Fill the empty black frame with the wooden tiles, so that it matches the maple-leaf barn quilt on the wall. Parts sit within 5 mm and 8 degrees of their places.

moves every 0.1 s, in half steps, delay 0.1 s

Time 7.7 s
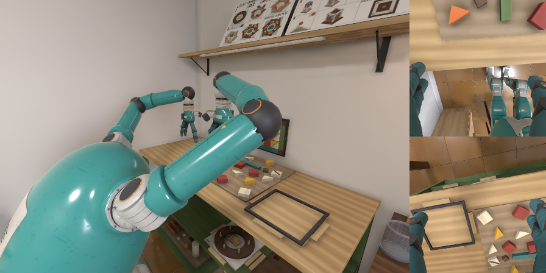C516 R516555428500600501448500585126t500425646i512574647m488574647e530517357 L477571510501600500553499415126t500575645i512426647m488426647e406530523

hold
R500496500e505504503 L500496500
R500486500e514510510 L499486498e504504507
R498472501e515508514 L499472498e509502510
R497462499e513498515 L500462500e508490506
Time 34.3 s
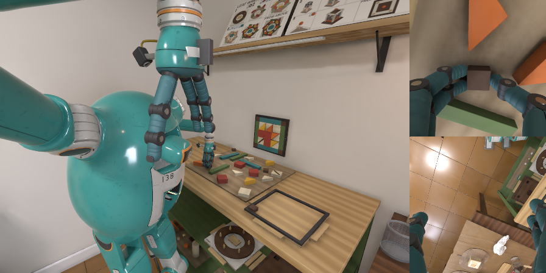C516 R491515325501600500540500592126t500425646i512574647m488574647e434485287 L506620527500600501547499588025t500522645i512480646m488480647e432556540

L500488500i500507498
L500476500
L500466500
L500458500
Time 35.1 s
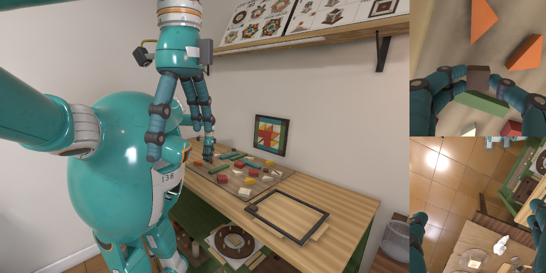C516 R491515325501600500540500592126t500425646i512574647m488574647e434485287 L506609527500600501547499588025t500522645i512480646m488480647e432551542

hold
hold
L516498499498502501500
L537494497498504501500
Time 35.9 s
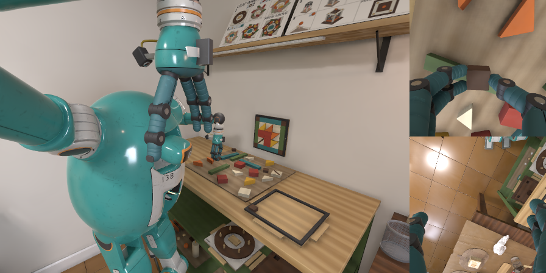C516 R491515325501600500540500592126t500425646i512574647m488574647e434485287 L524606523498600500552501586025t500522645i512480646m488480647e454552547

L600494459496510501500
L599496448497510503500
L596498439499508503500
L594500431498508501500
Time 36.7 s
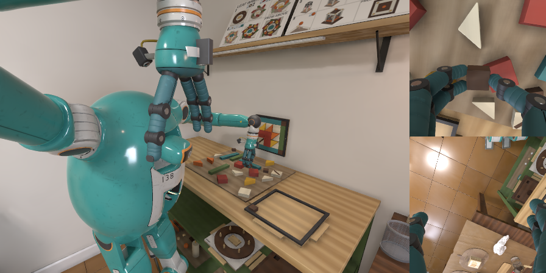C516 R491515325501600500540500592126t500425646i512574647m488574647e434485287 L563605497494600496562506579025t500522645i512480646m488480647e500552540

L571500384496510499500e594538417
L565500377496510499500e589520414
L557500372496510501500e584508411
L549502366498510501500
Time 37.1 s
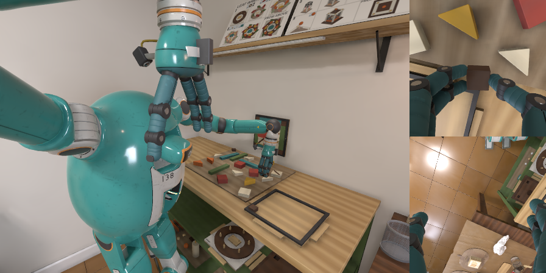C516 R491515325501600500540500592126t500425646i512574647m488574647e433485287 L579606468492599494567510573025t500522645i512480646m488480647e526559516

L539504360496510499500
L531502355496508499500
L519506352496508499500
L508508349496510499500
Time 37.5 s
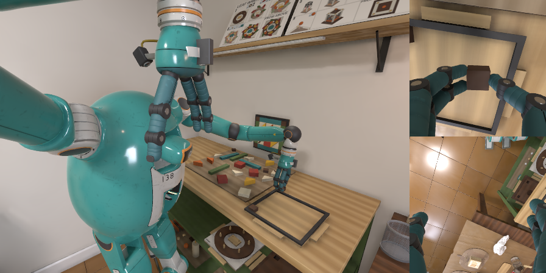C516 R491515325501600500540500592126t500425646i512574647m488574647e434485287 L586607440490599492571512569025t500522645i512480646m488480647e536561498

L497510346496508501500
L488512345498508501500
L482514365497508499500
L479512391496506499500
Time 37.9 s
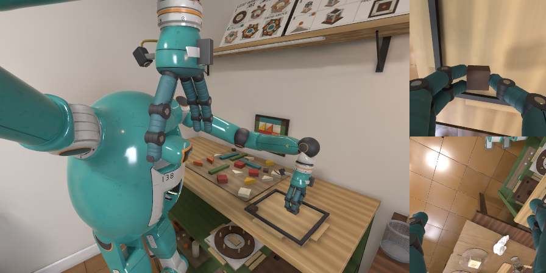C516 R491515325501600500540500592126t500425646i512574647m488574647e434485287 L584611403489599490576515563025t500522645i512480646m488480647e543561465

L482508428
L488506455498502501500e494504460
L493504477
hold
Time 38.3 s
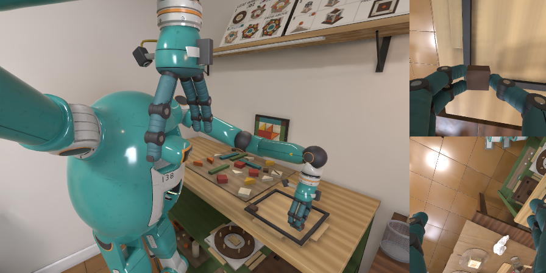C516 R491515325501600500540500592126t500425646i512574647m488574647e434485287 L581612391488599489577516562025t500522645i512480646m488480647e542562455

hold
hold
hold
L503520501499500498500
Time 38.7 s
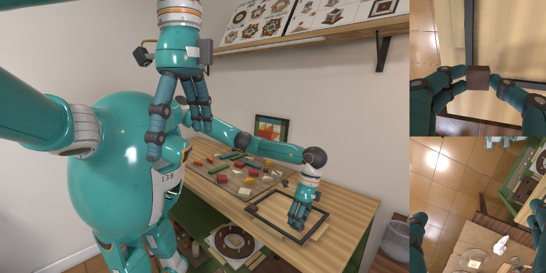C516 R491515325501600500540500592126t500425646i512574647m488574647e434485287 L581612391488599489577516562025t500522645i512480646m488480647e542562455

L505536503497500497500
L503536503
L500522500
L499512496
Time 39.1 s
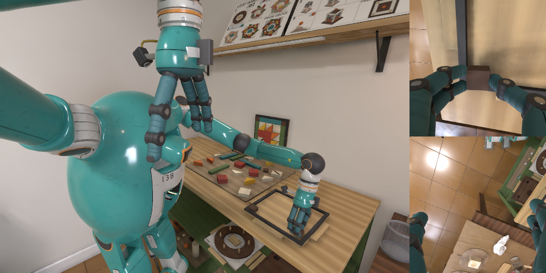C516 R491515325501600500540500592126t500425646i512574647m488574647e434485287 L582619392490599488577516561025t500522645i512480646m488480647e541564456

L500504494
L501502496
L499506498t500493498i500505499m500506498
Lt500498499i500502499m500502499
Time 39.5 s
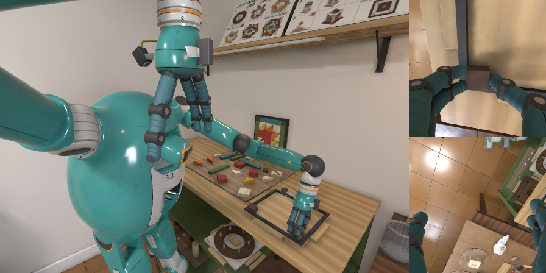C516 R491515325501600500540500592126t500425646i512574647m488574647e434485287 L582620391490599488577516561025t500522645i512479646m488480647e540564455

Lt500501500i500499500m500499500
Lt500502500i500498500m500498500
Lt500503500i500497500m500497500
Lt500502500
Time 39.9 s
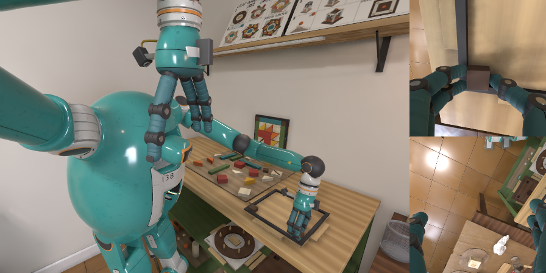C516 R491515325501600500540500592126t500425646i512574647m488574647e434485287 L582620391490599488577516561029t500524645i512477646m488478647e540565455

Lt500501500i500499500m500497500
L497500499m500498500
L496498495m500499500
L497500497i500499500
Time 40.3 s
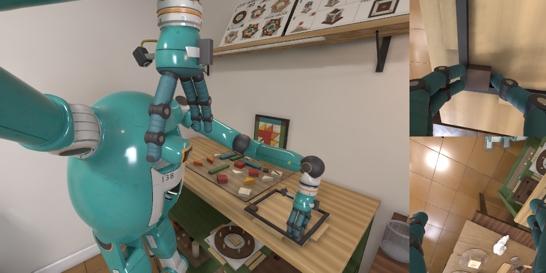C516 R491515325501600500540500592126t500425646i512574647m488574647e434485287 L581620390490599488577516561032t500525645i512476646m488475647e540565455

hold
hold
hold
L503492501
L503482503
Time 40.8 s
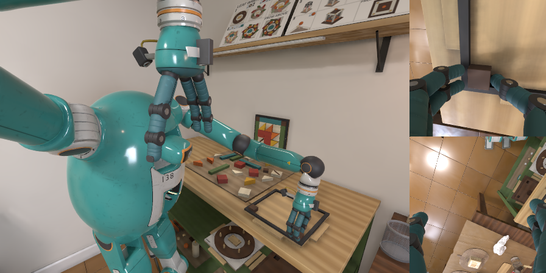C516 R491515325501600500540500592126t500425646i512574647m488574647e434485287 L581620390490599488577516561032t500525645i512475646m488475647e540565455

L503460501
L502444506500498500500t500503500i500497500m500498500
L503454524499496503500
L504478547495494504500i500498500m500498500
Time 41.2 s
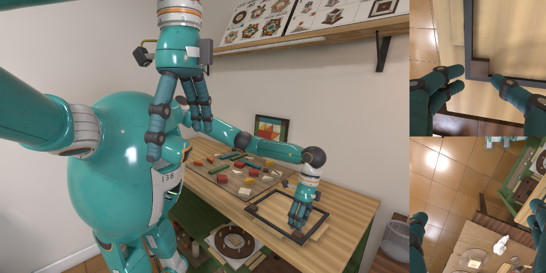C516 R491515325501600500540500592126t500425646i512574647m488574647e433485287 L582610393490599487576516562036t500527645i512474646m488474647e542561458

L506488580493490504500
L508486608495486504500
L509488625496484501500e481516608
L507492630499484498500
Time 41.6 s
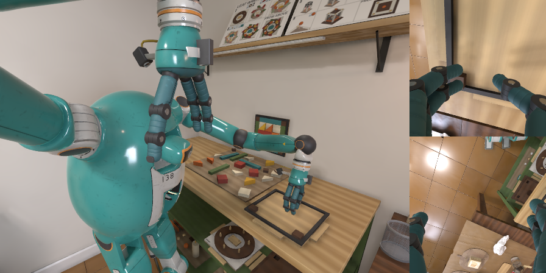C516 R491515325501600500540500592126t500425646i512574647m488574647e434485287 L583607415490598482570520569038t500528645i512473647m488473647e540564479

L507494632503484495500
L510496633504482492500
L509500631503482495500
L509500631503484497500
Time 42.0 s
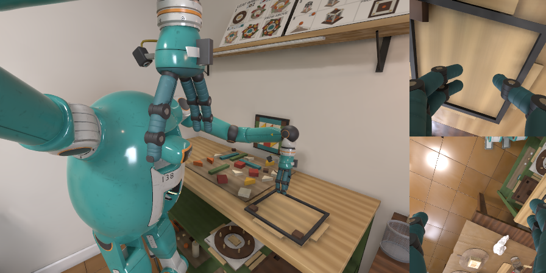C516 R491515325501600500540500592126t500425646i512574647m488574647e433485287 L585606444497598483561515578038t500528645i512473647m488473647e533563502

L507500632504484499500e457484578
L507502632506484498500e457482570
L509504631510484499500e461476562
L509506631512482498500e467474554
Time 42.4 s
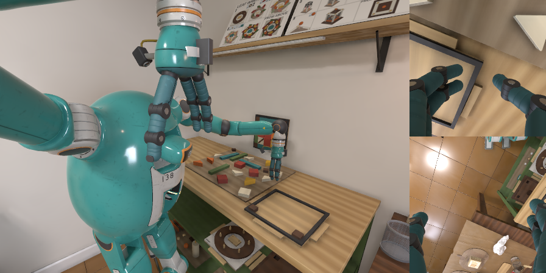C516 R491515325501600500540500592126t500425646i512574647m488574647e433485287 L587606473500599487551511585038t500528645i512473647m488473647e524559519

L509510631513482500500
L508512627513484500500
L507512611513486500500
L506512586511488503500
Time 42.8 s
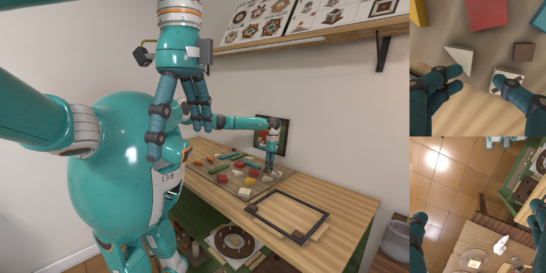C516 R491515325501600500540500592126t500425646i512574647m488574647e434485287 L588608498501600495542504591038t500528645i512473647m488473647e519554526

L504510560507492502500
L502508539504496501500
L501504518
L501502504
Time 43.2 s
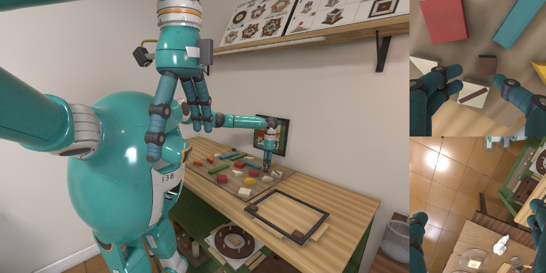C516 R491515325501600500540500592126t500425646i512574647m488574647e434485287 L589609510500600500537500593038t500528645i512473647m488473647e517552529

hold
hold
L500504513502498499500
L501508523501496497500
L501518518
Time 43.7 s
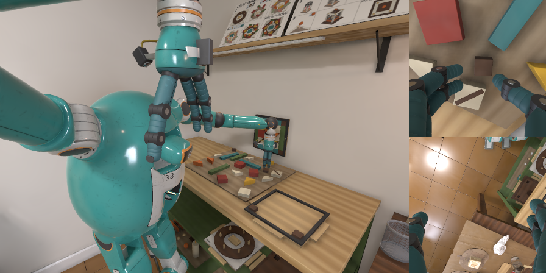C516 R491515325501600500540500592126t500425646i512574647m488574647e434485287 L589610512500600501536499593038t500528645i512473647m488473647e517552529

L500526506
L499534498
L499534498m500501500
L500526500t500496499i500503499m500504499
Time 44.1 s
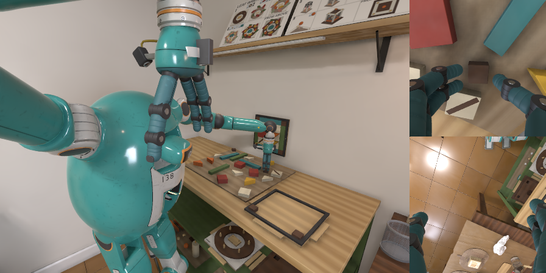C516 R491515325501600500540500592126t500425646i512574647m488574647e434485287 L589617513501600500535499594038t500528645i512473647m488473647e516555528

L500518500t500498500i500502500m500502500
L500508500t500497499i500503499m500503499
Lt500501500i500499500m500499500
Lt500497500i500503500m500504500
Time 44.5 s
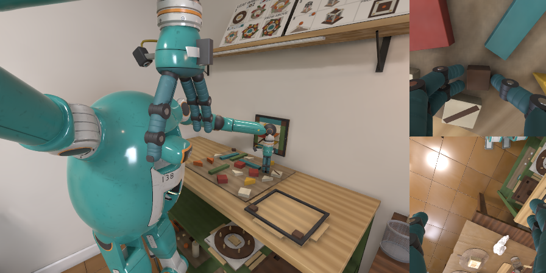C516 R491515325501600500540500592126t500425646i512574647m488574647e434485287 L590619513501600500535499594033t500526645i512475646m488476646e516556528

Lt500497501i500503501
Lm500504501
Lt500496500i500504500m500505500
Lt500499500i500505500m500502500
Li500501500
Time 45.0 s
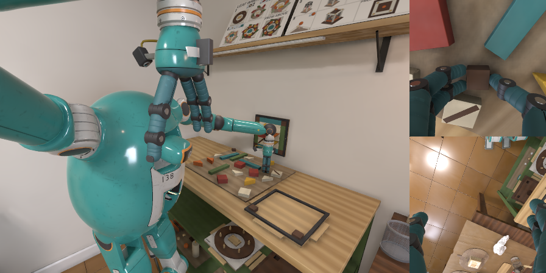C516 R491515325501600500540500592126t500425646i512574647m488574647e434485287 L589619513501600501535499594027t500523646i512478647m488479647e516556528

Lt500495499i500502499m500504499
Lt500491497i500505498m500507498
L500498500t500489496i500507497m500508497
L500488500i500507498m500508497
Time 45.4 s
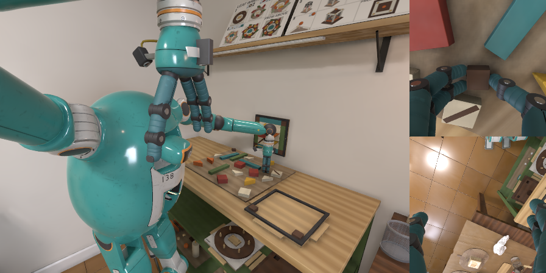C516 R491515325501600500540500592126t500425646i512574647m488574647e434485287 L589619513501600501535499594025t500522645i512479646m488480647e516556528

L500476500t500490497i500508498m500509497
L500466500
L500458500e501488504
L500460500
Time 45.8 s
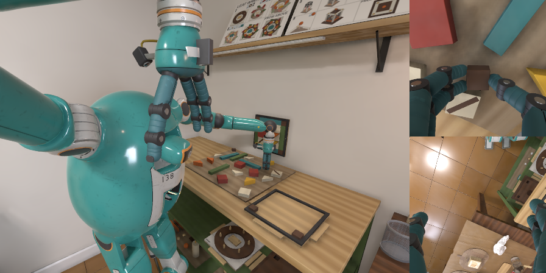C516 R491515325501600500540500592126t500425646i512574647m488574647e434485287 L589612513501600501535499594025t500522645i512479646m488480647e516553529

L500470500
L500484500
hold
hold
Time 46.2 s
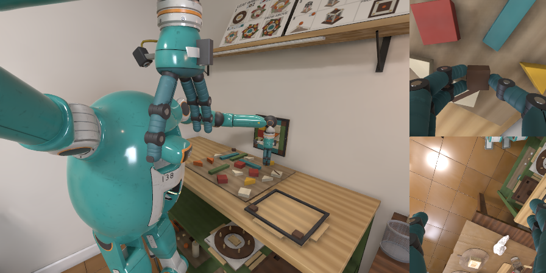C516 R491515325500600500540500592126t500425646i512574647m488574647e434485287 L589608513501600501535499594025t500522645i512479646m488480647e516551530

L500496485501516502500
L501490468503534501500
L500488446503554503500
L499488429504572505500
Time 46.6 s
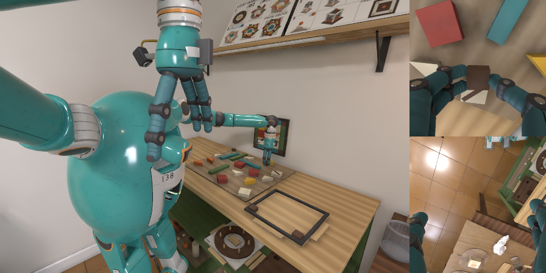C516 R491515325501600500540500592126t500425646i512574647m488574647e433485287 L589606509500600502551498586025t500522645i512479646m488480647e517551529

L497492417504584505500
L497498415502588508500
L498502413500588508500
L498504413500588508500
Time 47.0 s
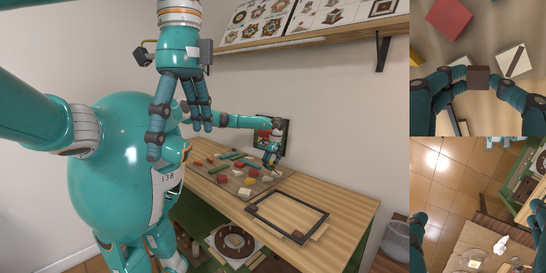C516 R491515325501600500540500592126t500425646i512574647m488574647e434485287 L589606488497600506595501531025t500522645i512479646m488480647e526551521

L498506413501590510500
L499508415501588510500
L496512413499588511500e535516443
L497516417497586511500e532518442
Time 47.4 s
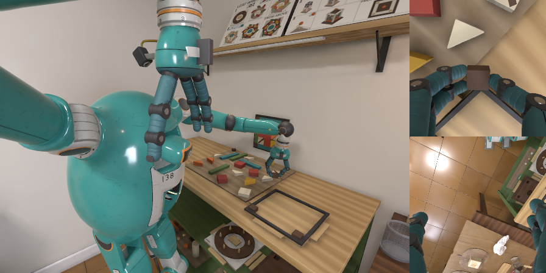C516 R491515325501600500540500592126t500425646i512574647m488574647e434485287 L588607472494599510596509472025t500522645i512479646m488480647e532552512

L498518427497576511500
L498516440499560509500
L498514459498542507500
L499510475499526504500
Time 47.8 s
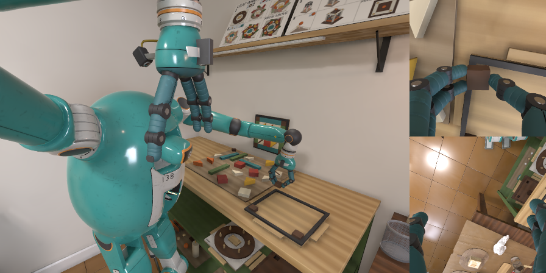C516 R491515325501600500540500592126t500425646i512574647m488574647e434485287 L588612456491599513566516426025t500522645i512479646m488480647e539556499

L501506489499512503500
hold
L500500500500500500500
hold
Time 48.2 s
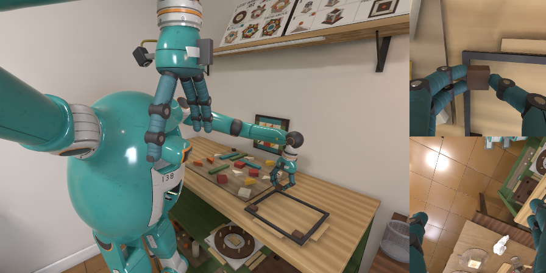C516 R491515325501600500540500592126t500425646i512574647m488574647e434485287 L588612455491599513561516423025t500522645i512479646m488480647e539556497

L498502501
L496512499499500498500
L494522500
L496522499
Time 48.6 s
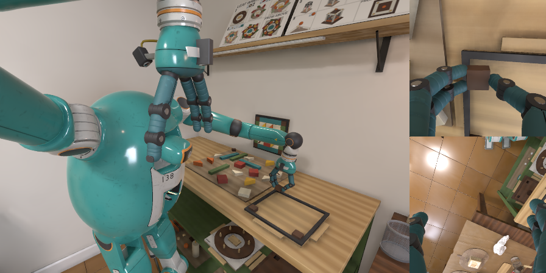C516 R491515325501600500540500592126t500425646i512574647m488574647e434485287 L587614455492599513561516422025t500522645i512479646m488480647e539556498

L497516499
L500514500
L501516502
L501512504
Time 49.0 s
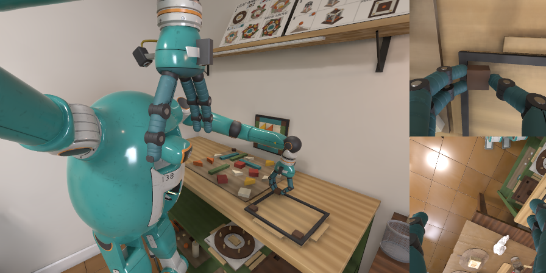C516 R491515325501600500540500592126t500425646i512574647m488574647e434485287 L587618455492599513561516422025t500522645i512479646m488480647e538558498

L502506506
L501504504
L501504502t500492498i500505499m500506499
Lt500497499i500502499m500502499
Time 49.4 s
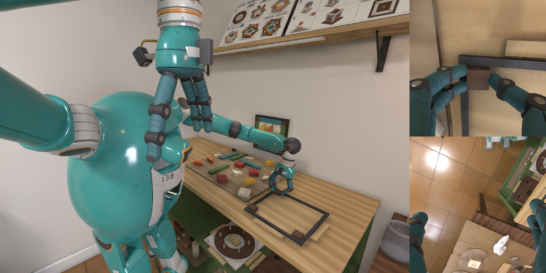C516 R491515325501600500540500592126t500425646i512574647m488574647e434485287 L587619455492599513561516422025t500522645i512479646m488480647e538559498

Lt500501500i500499500m500499500
Lt500502500i500498500m500498500
Lt500503500i500497500m500497500
Li500498500m500498500
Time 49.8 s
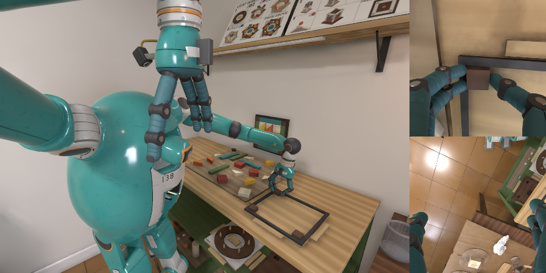C516 R491515325501600500540500592126t500425646i512574647m488574647e434485287 L587620455492599513561516422028t500523645i512477647m488478647e538559498

Li500499500m500498500
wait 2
L499500503
L497500505
L497500503
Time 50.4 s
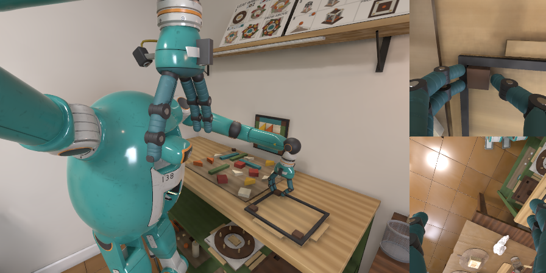C516 R491515325501600500540500592126t500425646i512574647m488574647e434485287 L587620456492599513561516422032t500525645i512476647m488476647e538559498

hold
hold
hold
L501494497
L503482497
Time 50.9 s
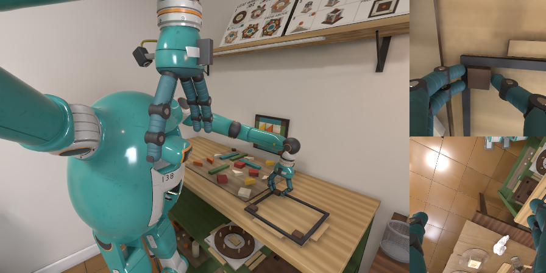C516 R491515325501600500540500592126t500425646i512574647m488574647e434485287 L586620456492599513561516422032t500525645i512476647m488476647e537559499

L503458497
L501442502498496501500t500503500i500497500m500497500
L490456514487484500500
L477478526475466499500
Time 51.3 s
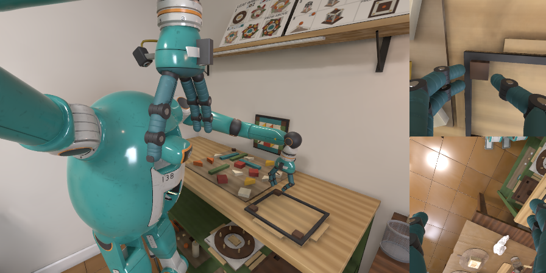C516 R491515325501600500540500592126t500425646i512574647m488574647e434485287 L587611456492599512562515423033t500526645i512476647m488476647e538555500

L459490544465442500500e435510593
L447486558459424504500e409506612
L444486561463420507500e401496608
L445490561468422510500e402478597
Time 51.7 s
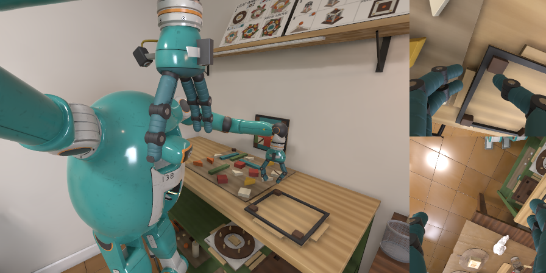C516 R492515325501600500540500592126t500425646i512574647m488574647e433485287 L579607464493599485588499452038t500528646i512473647m488473647e525556519

L445496559473424515500e403470584
L443494559478424517500e401470572
L439498561481422520500e397476561
L437500566487418525500e396478551
